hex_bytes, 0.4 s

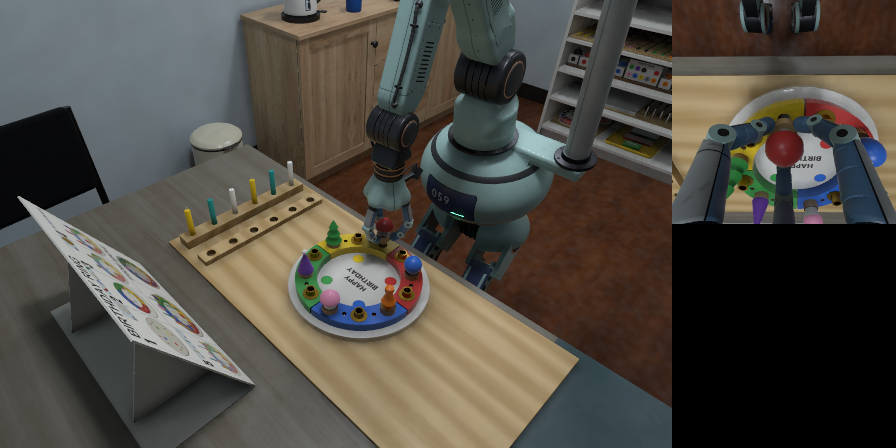R 101 668 796, 0 100 1, 22 1 -97, 26, tips 0 -20 146, 18 10 147, -19 10 146. Base. Camera 744, 0 63 78, 100 0 0

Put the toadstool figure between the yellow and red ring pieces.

8077FF819800800800EC9800800800800800800800800800800800800
